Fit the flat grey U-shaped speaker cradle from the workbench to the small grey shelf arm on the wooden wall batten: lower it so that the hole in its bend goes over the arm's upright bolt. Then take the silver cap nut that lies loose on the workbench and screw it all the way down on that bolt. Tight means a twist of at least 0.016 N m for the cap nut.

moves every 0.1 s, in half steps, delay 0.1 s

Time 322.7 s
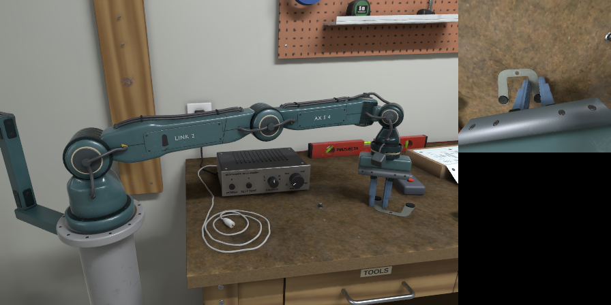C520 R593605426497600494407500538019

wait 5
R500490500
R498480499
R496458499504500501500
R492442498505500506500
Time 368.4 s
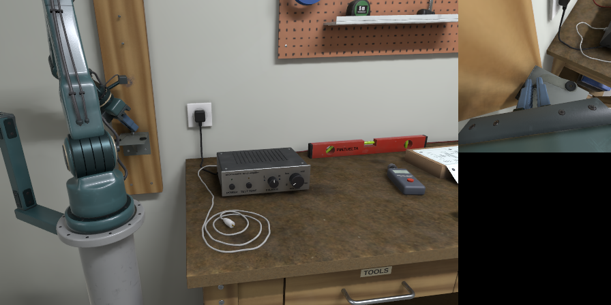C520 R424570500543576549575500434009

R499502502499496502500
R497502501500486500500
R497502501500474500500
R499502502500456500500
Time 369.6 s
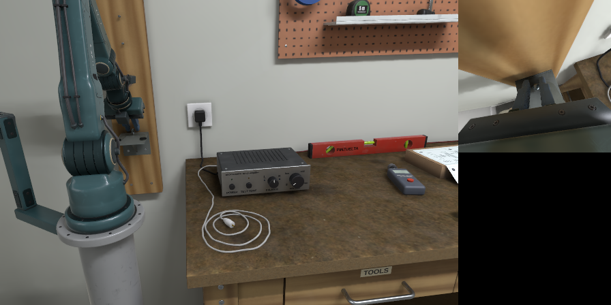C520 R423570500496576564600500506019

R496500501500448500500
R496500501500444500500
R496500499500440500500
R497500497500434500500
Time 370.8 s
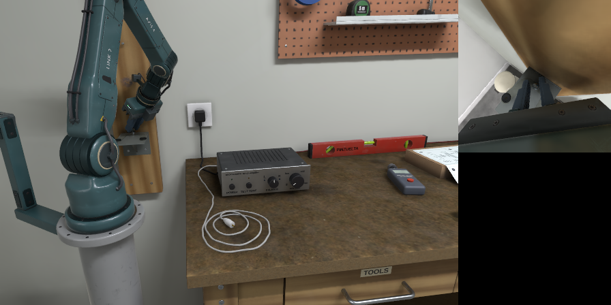C520 R421570499447576537558500582019

hold
R500500500500500500489
R501500498500504500500
R500500500500514500500
R500500500500528500500
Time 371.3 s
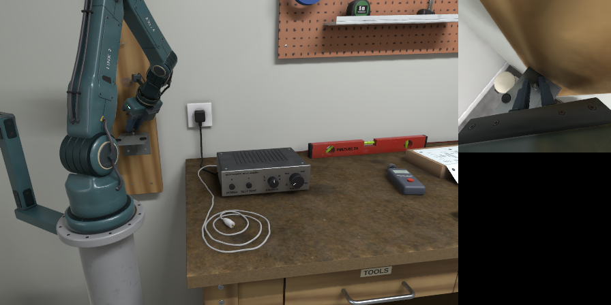C520 R421570499448576538559500581019

R501500503500546500500
R503500503500562500500
R503500503500566500500
R504500501500564500500
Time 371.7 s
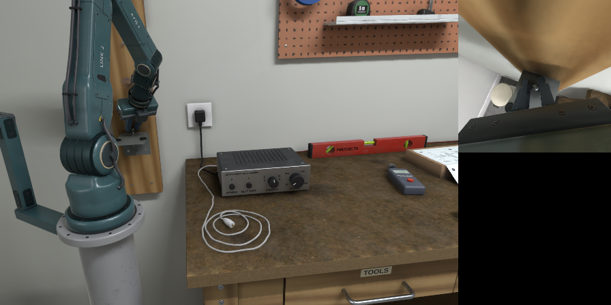C520 R422570500464576553583500556019

R504500501500558500500
R504500501498552499500
R502500501498550499497
R503500499500550500500
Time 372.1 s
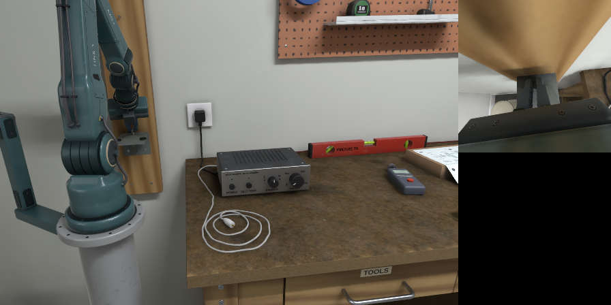C520 R422570500488577563598500519009

R503500499499548502500
R503502499499548502500
R503502499499552502500
R503500499499558502500
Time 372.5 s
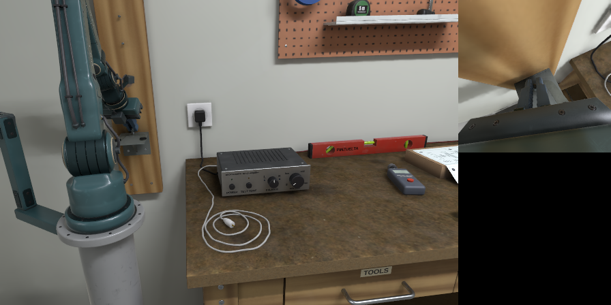C520 R423570500510576564599499485009

R503500499499562502500
R503500499499564502500
R503500499499554502500
R501500498499540502500
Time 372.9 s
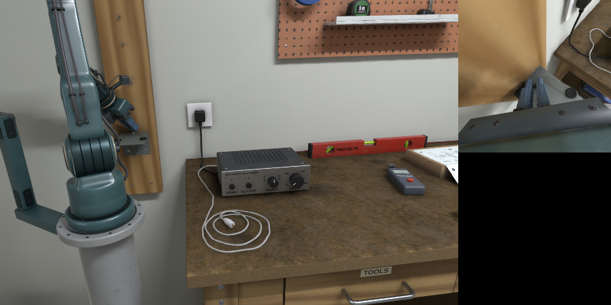C520 R424570500536576554583499445009

R501500498499520502500
hold
R498500499
R498500499500500500500
hold
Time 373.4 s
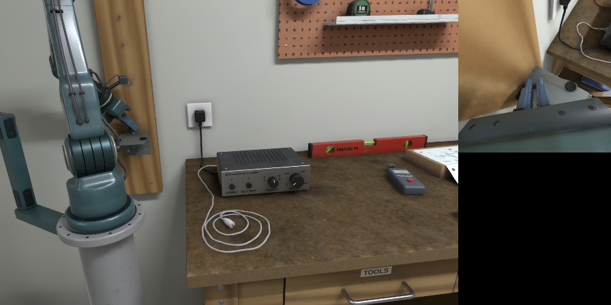C520 R424570500542576549576500435009

hold
R498500499499500502510
R498500499499496502500
R497500501499486502500
R497500501500474500500
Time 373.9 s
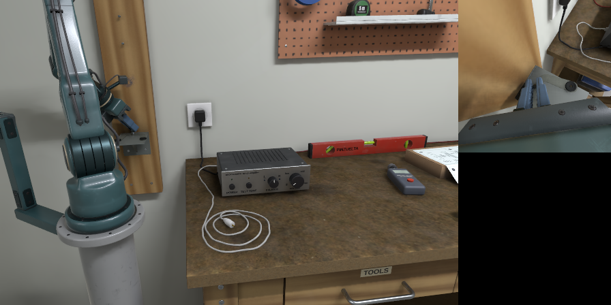C520 R424570500542576549576500435009

R498500499500456500500
R497502501500442500500
R497500501500436500500
R496500501500440500500
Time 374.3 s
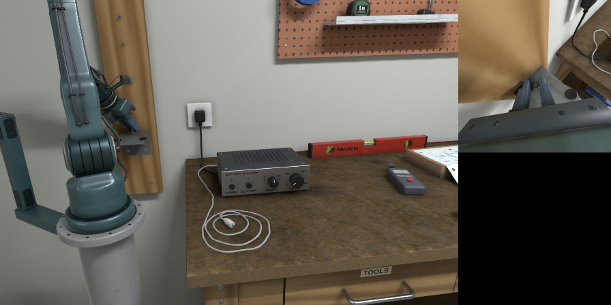C520 R423570500527576559591500459019

R496500501500444500500
R497500501500448500500
R498500499500450500500
R496500499500452500500
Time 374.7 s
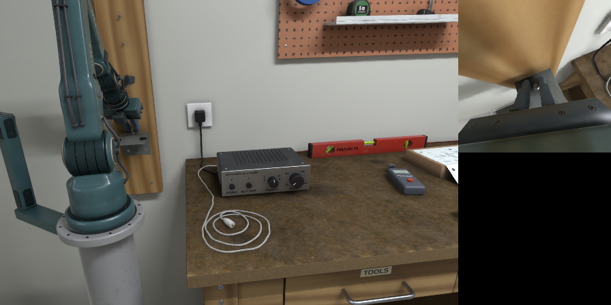C520 R423570500502576565600500497019

R496500499500452500500
R496500499500450500500
R496500499500446500500
R496500499500440500500
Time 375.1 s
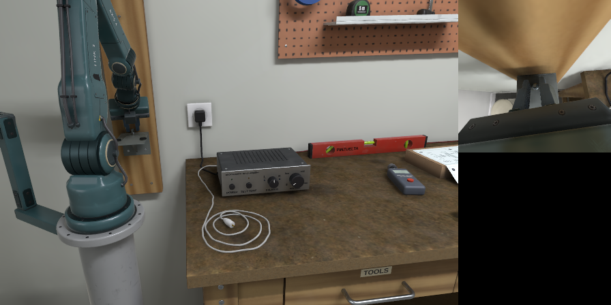C520 R422570500480576561595500531019

R496500499500432500500
R495500496500430500500
R497500497500442500500
R499500497500460500500
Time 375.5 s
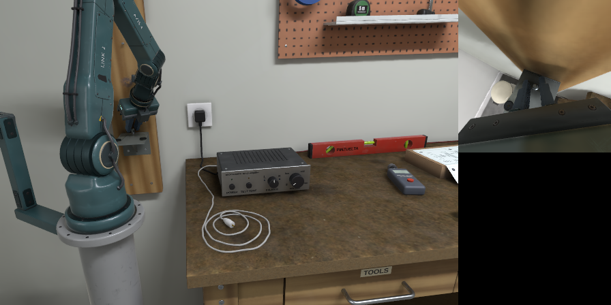C520 R421570500455577546572500569019

R498500499500478500500
hold
hold
hold
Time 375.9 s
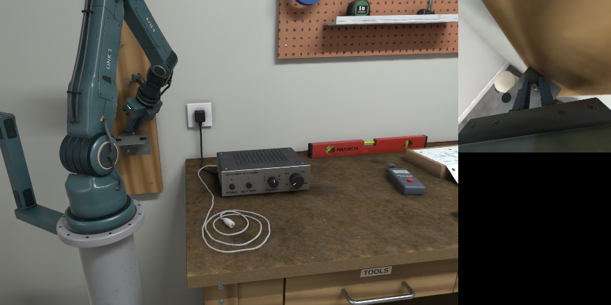C520 R421570499447577536557500582019

R500500500500502500489
R500500500500504500500
R500500500500514500500
R502500501500528500500
R501498503500548500500
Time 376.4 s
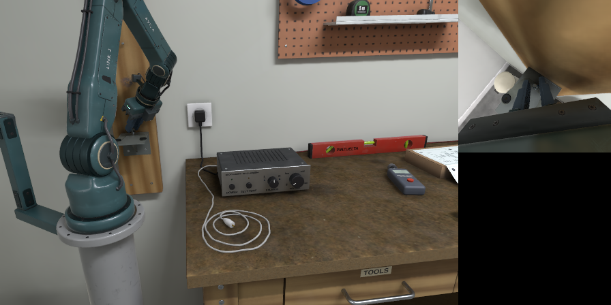C520 R421570499448577539560500580015

R503500503500562500500
R503500503500566500500
R504500501500564500500
R504500501500558500500
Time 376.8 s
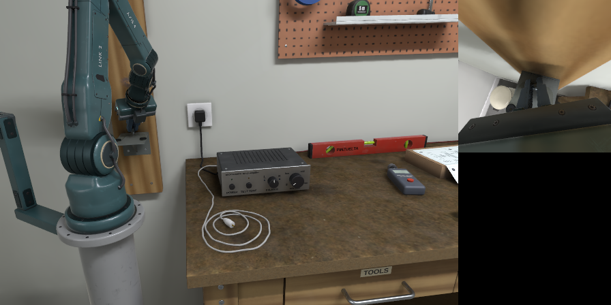C520 R422570500468576556586500551010

R504500501499552502500
R502500501497548501500
R502500501497548501500
R502502501499548502500
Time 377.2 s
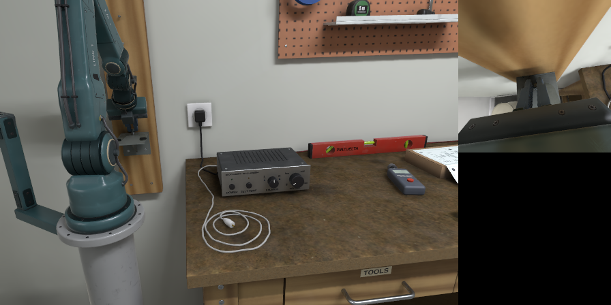C520 R422570500491576564599499515010

R504502501499550502500
R504502499499552502500
R504500499499556502500
R503500499500562500500
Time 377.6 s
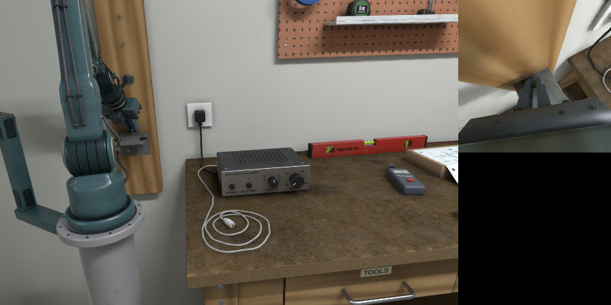C520 R423570500514577563598499480010

R503500499500564500500
R503500499501554503500
R503500499501540503500
R501500498501520503500
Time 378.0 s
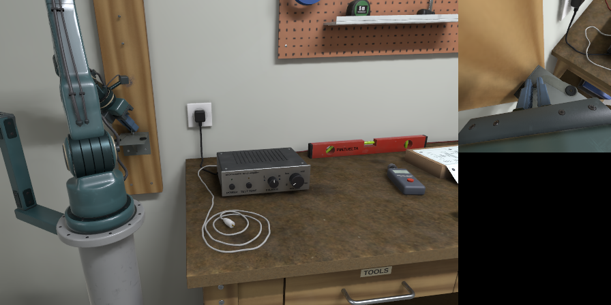C520 R424570500538576552581499441010

R500500500
R500500500500500500500
hold
hold
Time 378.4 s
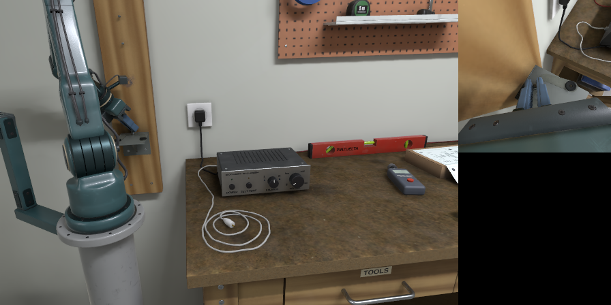C520 R424570500542576548575500434010

R500502500500498500509
R500502500500496500500
R497500501500488500500
R497500501500474500500
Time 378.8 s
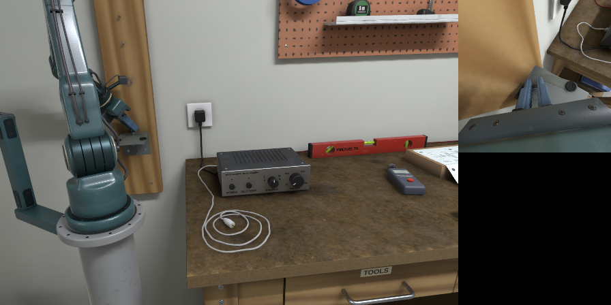C520 R424570500542576549577500436019

R497500501500456500500
R497500501500442500500
R497500501500438500500
R497500501499440502500
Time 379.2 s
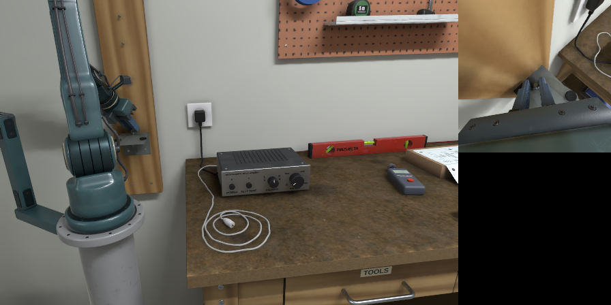C520 R423570500524576560593500464019

R497500501499444502500
R496500501500448500500
R496500499500450500500
R496500499500452500500
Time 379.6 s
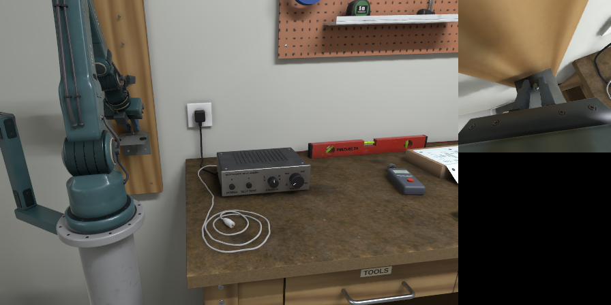C520 R423570500499577564600500501019

R496498499500450500500
R496500501500448500500
R496500499502444501500
R496500499500440500500
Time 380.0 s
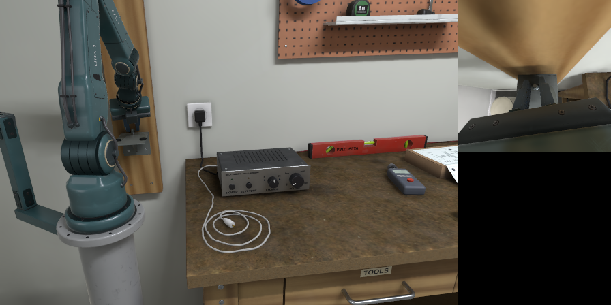C520 R422570500477577560593500536019

R496498499500434500500
R497500497500432500500
R497500495502442501500
R497500497502458501500
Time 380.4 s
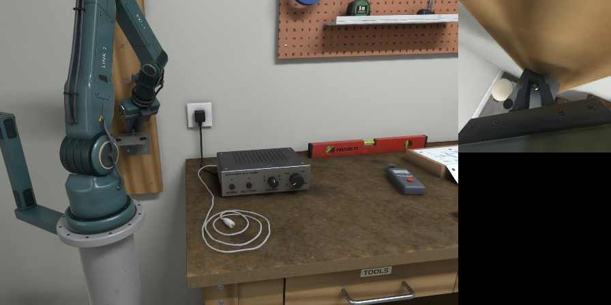C520 R421570500453577544568500573019

R498500499500478500500
hold
hold
R500500500500502500489
